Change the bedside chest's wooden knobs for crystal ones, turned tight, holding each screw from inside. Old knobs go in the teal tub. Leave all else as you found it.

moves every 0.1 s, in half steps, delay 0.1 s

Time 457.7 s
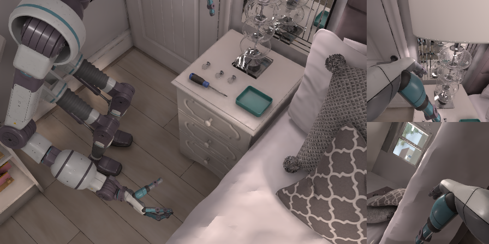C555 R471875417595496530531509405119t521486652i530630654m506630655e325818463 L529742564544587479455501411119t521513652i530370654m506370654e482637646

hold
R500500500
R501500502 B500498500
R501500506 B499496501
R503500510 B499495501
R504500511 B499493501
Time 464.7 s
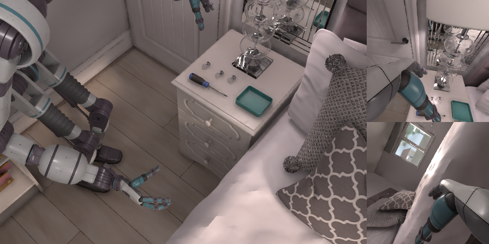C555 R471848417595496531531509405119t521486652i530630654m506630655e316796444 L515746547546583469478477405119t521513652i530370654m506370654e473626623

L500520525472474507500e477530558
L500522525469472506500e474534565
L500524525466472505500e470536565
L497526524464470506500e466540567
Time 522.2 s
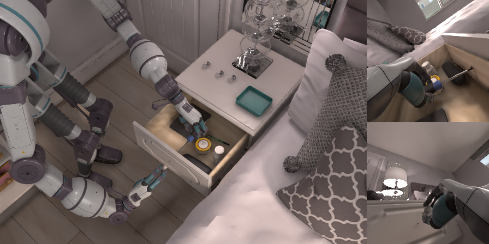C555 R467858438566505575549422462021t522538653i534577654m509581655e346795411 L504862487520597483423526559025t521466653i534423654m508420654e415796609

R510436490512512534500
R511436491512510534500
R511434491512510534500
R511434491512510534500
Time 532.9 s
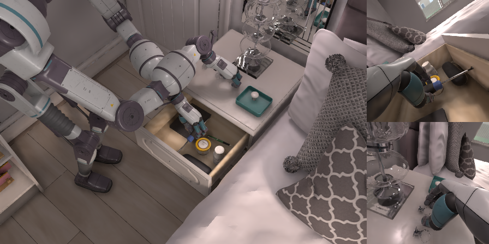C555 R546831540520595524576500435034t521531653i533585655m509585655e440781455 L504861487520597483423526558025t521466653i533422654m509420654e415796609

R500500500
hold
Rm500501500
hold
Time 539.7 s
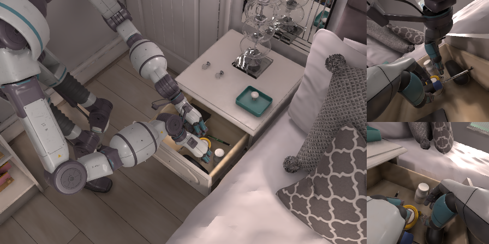C555 R510864462511597523575507434031t522532653i534583655m509584655e396783396 L504861487520597483423526558025t521466653i533422654m509420654e415795609

R501502502496492500500
R499504503490482499500
R499506503486474496500
R499508503486472496500
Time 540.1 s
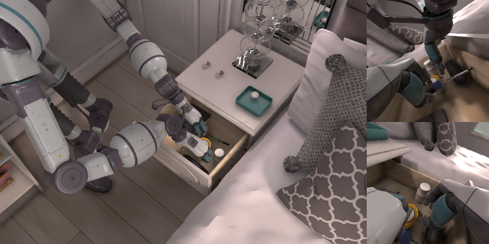C555 R510865463510598517584501446031t522532653i534583655m509584655e397782395 L504861487520597483423526558025t521466653i533422654m509420654e415795609

R500508504488470495500
R500506504488470495500e513482482
R497506504486470496500
R497506504487472498500
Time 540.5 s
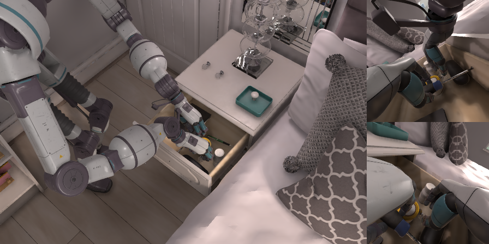C555 R510867463510599510593495463031t522532653i534583655m509584655e399779391 L504861487520597483423526558025t521466653i533422655m509420654e415795609

R497508504489476497500
R501504502492478498500
R499504503495484498500
R500502500496490497500
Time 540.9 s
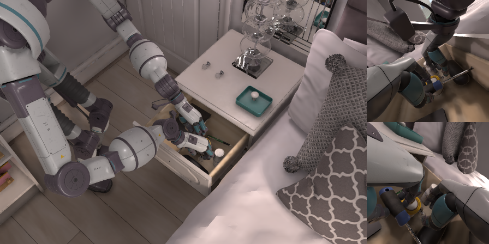C555 R510868464510599504597491479031t522532653i534583655m509584655e401777390 L504861487520597483423526558025t521466653i533422654m509420654e415795609

hold
R500500500500498500500
hold
hold
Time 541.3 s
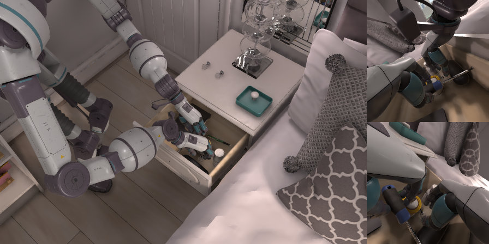C555 R510868464510599504598491481031t522532653i534583655m509584655e401777389 L504861487520597483423526558025t521466653i533422655m509420654e415795609

hold
R500504500
R500508500
R500510500
R500510500
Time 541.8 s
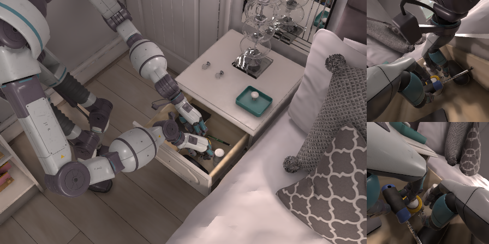C555 R510870464510599504598491481031t522532653i534583655m509584655e401777390 L504861487520597483423526558025t521466653i533422655m509420654e415795609

R501510502
R501510502
R501508502498502501500e506500503
R500510500
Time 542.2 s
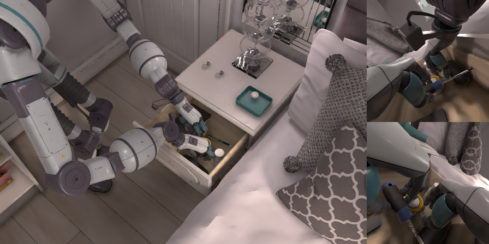C555 R510872464510599503598491481031t522532653i534583655m509584655e401778391 L504861487520597483423526558025t521466653i533422655m509420654e415795609

R501510502
R500510500
R500508500
R500508500
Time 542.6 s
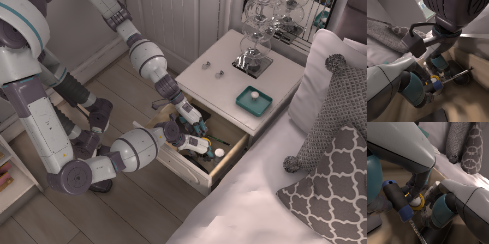C555 R510874464510599503598491480031t522532653i534583655m509584655e401779392 L504861487520597483423526558025t521466653i533422655m509420654e415795609

R500508500
R502508499
R501508502
R501508502
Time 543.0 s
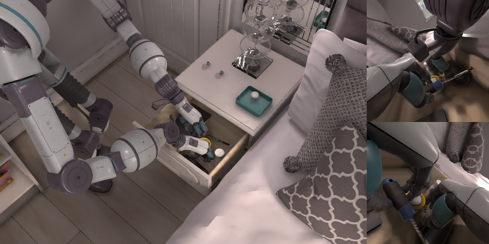C555 R510875464510599503598491480031t522532653i534583655m509584655e402779393 L504861487520597483423526558025t521466653i533422655m509420654e415795609

R501508502
R500508500
R500508500
R502508499
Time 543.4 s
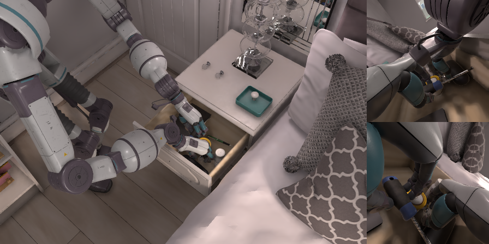C555 R510877464510599503598491480031t522532653i534583655m509584655e401780394 L504861487520597483423526558025t521466653i533422655m509420654e415795609

R501506502
R501504502
R500504500
R499504498
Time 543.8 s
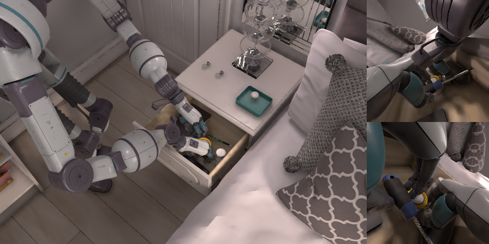C555 R511878464510599503598491480031t522532653i534583655m509584655e402781395 L504861487520597483423526558025t521466653i533422655m509420654e415795609

R500506500
R500504500
R499500498
hold
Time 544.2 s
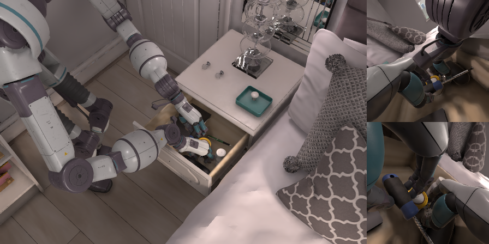C555 R511878464510599503598491480031t521532653i534583655m509584655e402781395 L504861487520597483423526558025t521466653i533422655m509420654e415795609

R500500500
hold
hold
hold
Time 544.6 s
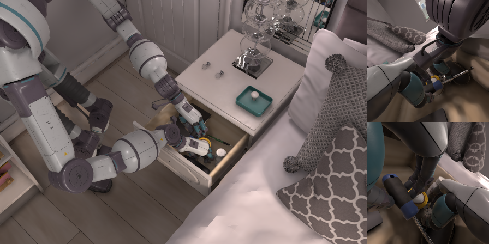C555 R511878464510599503598491480031t521532653i534583655m509584655e401781395 L504861487520597483423526558025t521466653i533422655m509420654e415795609

hold
Rt500502500i500496500m500497500
Rt500505500i500494500m500494500
Ri500494500 Lt506462485i498517494m498518492
Rt500504500i500493499m500494499
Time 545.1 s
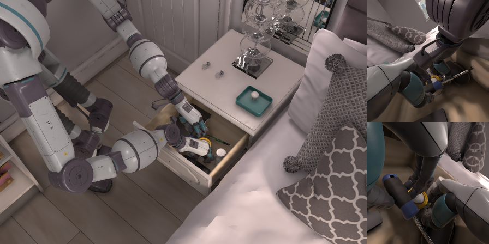C555 R511878464510599503598491480024t522535653i534579655m509580655e401781395 L504861487520597483423526558025t521466653i533422654m509420654e415795609

Rt500499500i500493499m500500499
hold
Ri499496500m500501500
Ri499496500
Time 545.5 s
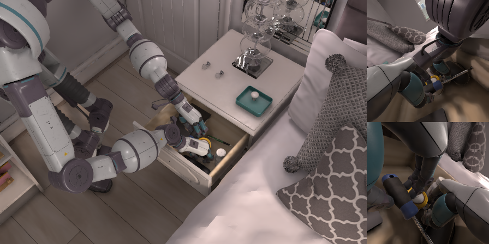C555 R511878464510599503598491480020t521535653i534572654m509579654e401781395 L504861487520597483423526559025t521466653i533422654m508420654e415795609

Rt500502500i499500500
Rt501508498i499499499m500497499
Rt501510498i500498499
Rm500497499
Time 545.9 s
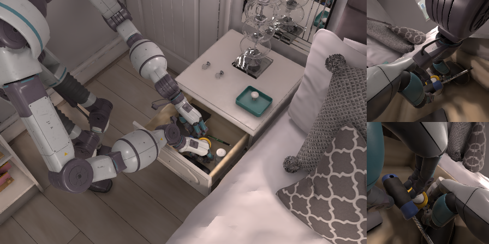C555 R511879464510599503598491480018t522537653i533572654m509579654e401781395 L504861487520597483423526559025t521466653i533422654m508420654e415795609

R500500500t500509498i499495498m500496498
Rt501510497i499494498m500495498
Rt501511497
R500500500t501512497i499494498m499494498
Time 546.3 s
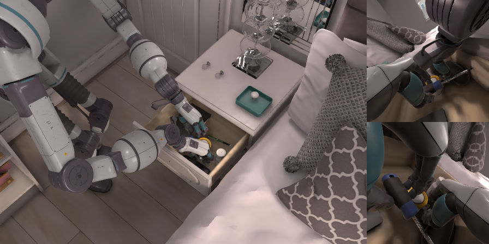C555 R511879464510599503598491480016t521538653i534570654m509578654e401781395 L504861487520597483423526559025t521466653i533422654m508420654e415795609

hold
hold
R500502500
hold
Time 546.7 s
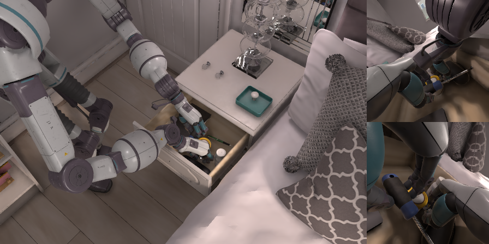C555 R511879464510599503598491480016t521538653i534570654m508578654e402781395 L504861487520597483423526559025t521466653i533422654m508420654e415795609

hold
hold
R499498498
R500494496t502513497i499494498m500494498
R499490494t501512497i499495498
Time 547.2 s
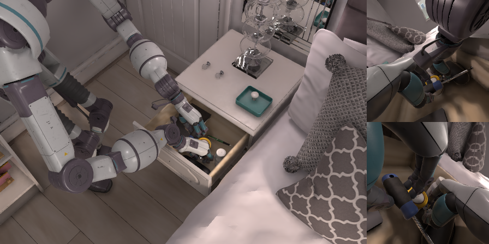C555 R511878464510599503598491480016t521538653i534570654m508578654e401781395 L504862487520597483423526559025t521466653i533422654m508420654e415795609

R499488494
R500484496
R501480497
R499472498
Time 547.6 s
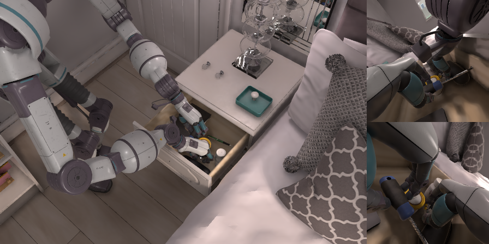C555 R511875463510599503598491480016t521538653i534570654m509578654e401779393 L504861487520597483423526559025t521466653i533422654m508420654e415795609

R497466499
R498456501e503484480
R499444503e506480478
R500430504t502513497e505478476
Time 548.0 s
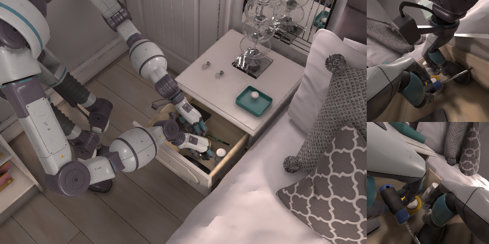C555 R510866463510599503598491480016t521538653i534570654m509578654e401776389 L504861487520597483423526559025t521466653i533422654m508420654e415795609

R501424506500502500500e508478477
R504422511501506502500
R508422518502508503500t502514496i499494498m500493498
R513422523503512505500t502516495i498493498m500492497
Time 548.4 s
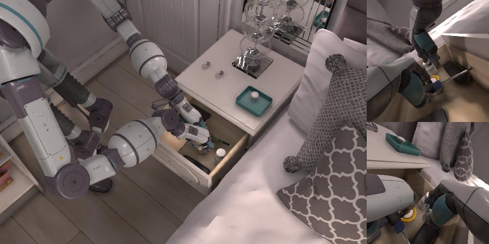C555 R511849466510599504597491477015t521538653i534570654m509578654e403773386 L504861487520597483423526559025t521466653i533422654m508420654e415795609

R514424529503516505500t502517495i498492498e534498516
R516426532503518505500e539498522 Lt505461485
R517426534503518505500e541502528
R518428536503518505500e544504535
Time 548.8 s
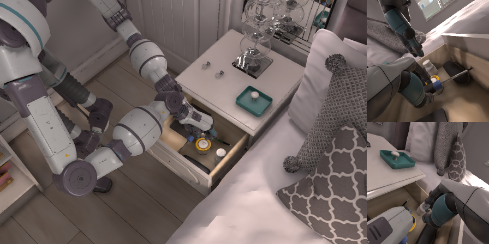C555 R514831473507600506593496463015t521538653i533570654m509578654e410773390 L504861487520597483423526559025t521466653i533422654m508420654e415795609

R519432542501518506500e550506545
R524442551498518508500e561508560 L497498495
R528454562496518509500e570510576
R531470572491516509500e574510587 L498500497
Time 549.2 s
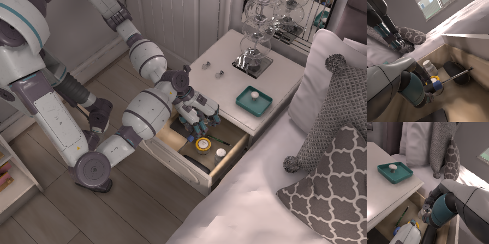C555 R519821482503600505588500452015t521538653i533570654m509578654e422775401 L504861487520597483423526559025t521466653i533422654m508420654e415795609

R533480576489512509500e576506595
R532492578487510510500e572502602
R533498580487510510500t501514496i499494498m500493498e568496606
R533500580486510508500t502516495i499493497m499492497e565490608
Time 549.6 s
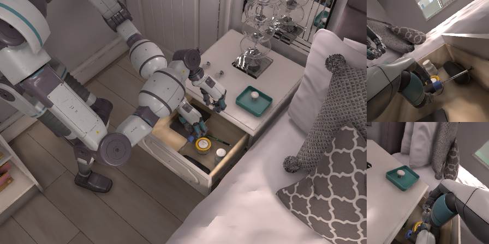C555 R525818498496600497583502445015t521538653i533570654m509578654e437775422 L504861487520597483423526559025t521466653i533422654m508420654e415795609

R533502580486510508500t502517495e560488608 L496500497
R533502580486510508500e556484609
R532500578486510508500m500492497e549478610
R531506572488508507500e546470600
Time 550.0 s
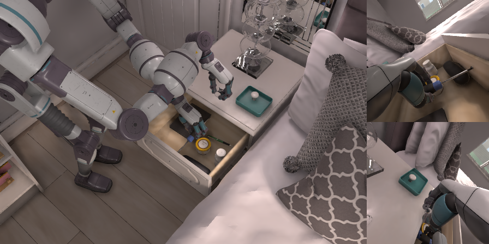C555 R533819517488598486578501438015t521538653i534569654m509578654e449772445 L504861487520597483423526559025t521466653i533422654m508420654e415796609

R527514565490506506500e550456582
R525522553493504504500e545454560
R522526540497502502500e534460545
R517532527498502501500e525470532
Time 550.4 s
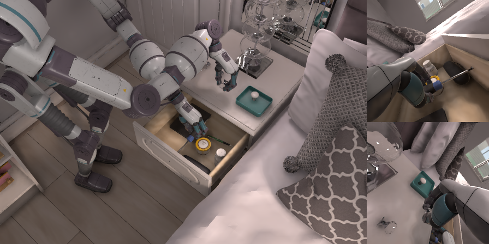C555 R538823526484597481577500436015t521538653i534569654m509578654e458763460 L504861487520597483423526559025t521466653i533422654m508420654e415795609

R515530519e521474521
R512530514e518476513
R509526511e516478512
R506514506e508486507
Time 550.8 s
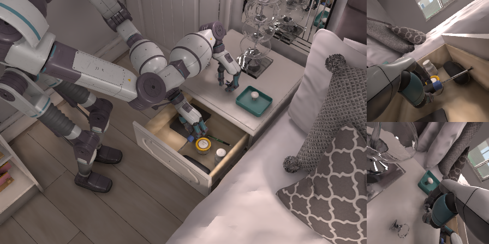C555 R540830530484597481576500435015t521538653i534569654m509578654e462757465 L504861487520597483423526558025t521466653i533422654m508420654e415796609

hold
Rt502514496i499495498m500493498
Rt501511497i499496499m500495499
Rm500495498
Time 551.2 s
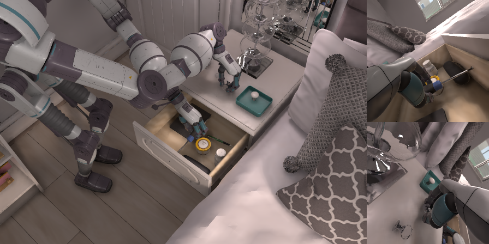C555 R541830530484597481576500435015t521538653i534570654m509578654e462757465 L504861487520597483423526559025t521466653i533422654m508420654e415795609

R500502500e503496498
R500504500e508490498
R500506500e510488497
R502504499e508488498
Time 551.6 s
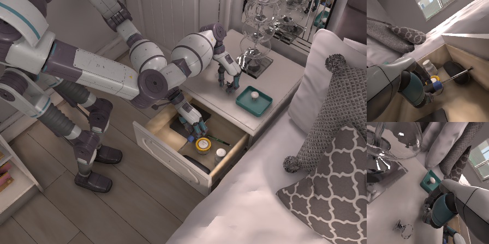C555 R541831530484597481576500435016t521538653i534570654m509578654e464755464 L504861487520597483423526558025t521466653i533422654m508420654e415796609

R499504498e504494500
R500500500t502513496i499495498m499494498e498502501
Rt502512497
hold
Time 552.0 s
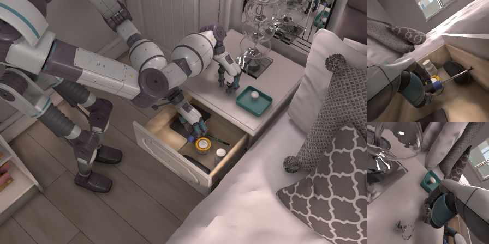C555 R541831530484597481576500435015t521538653i534570654m509578654e464755464 L504861487520597483423526558025t521466653i533422654m508420654e415796609

hold
hold
hold
R499500498500502500500t501509498i499497499m500496499
Rt500503500i500499500m500499500
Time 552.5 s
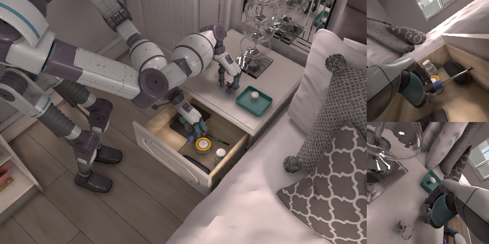C555 R541831530484597481576500435016t521538653i534570654m508578654e464755464 L504861487520597483423526558025t521466653i533422654m508420654e415796609

Rt500499500i500501500m500501500
hold
R500500500i500501500m500501500
Rt500499500i500502500m500501500
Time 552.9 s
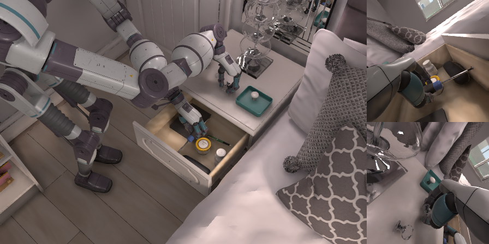C555 R541831530484597481576500435019t521536653i534571654m508580654e464755464 L504861487520597483423526558025t521466653i533422654m508420654e415796609

Rt500497500i500504500m500503500
Rt501493500i500511500m500508500
Rt501492500i500516500m500509500
R500494500500498500500t500495500i500512501m500505500
